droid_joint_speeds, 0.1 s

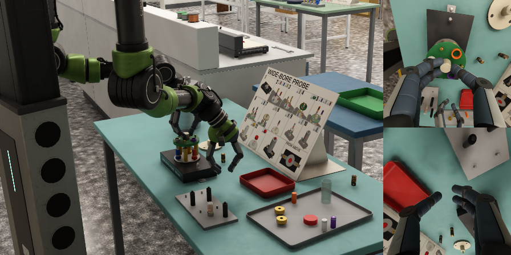R joints -26 -8 84 -41 -64 -99, 409 -133 837, 0 0 -100, -77 64 0, 19, tips 0 -19 145, 12 17 147, -12 17 147. L joints -25 -11 95 -10 -46 -164, 428 76 890, 0 0 -100, 97 -22 0, 12, tips 0 14 145, 12 -15 146, -12 -15 146. Torso joints 816. Base. Camera -549 -1254 1511, 56 75 -34, 79 -61 -5

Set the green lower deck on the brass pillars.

[0.00, 0.00, 0.00, 0.00, 0.00, 0.00, 0.85, 0.000, 0.000, 0.000, 0.000, 0.000, 0.000, 0.000, 0.000, 0.000, 0.00, 0.02, -0.08, -0.01, 0.06, 0.01, 1.00, 0.000, 0.000, 0.000, 0.000, 0.000, 0.000, 0.000, 0.000, 0.000, 0.000, 0.000, 0.000, 0.00]
